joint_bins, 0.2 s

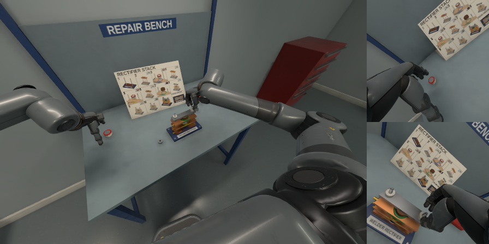R joints 35 69 -37 115 54 -64 39, 607 -246 162, 0 0 -100, 98 21 0, 24, tips 16 26 124, 25 68 125, 6 67 125, -13 40 66. L joints 74 82 -72 112 -116 61 -119, 560 206 176, 1 -1 -100, -100 -10 -1, 96, tips 17 13 122, 29 -106 123, 6 -107 125, -18 -107 121. Torso joints 690. Base. Head -19 47. Camera 125 -26 595, 64 -23 -73, -33 -94 0

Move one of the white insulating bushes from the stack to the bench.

125 126 125 126 122 132 129 44 128 130 128 128 125 128 128 124 128 128 128 128 128 128 128 128 128 128 128 255 128 128 128 128 128 128 128 128 128 128 128 128 128 128 128 128 128 128
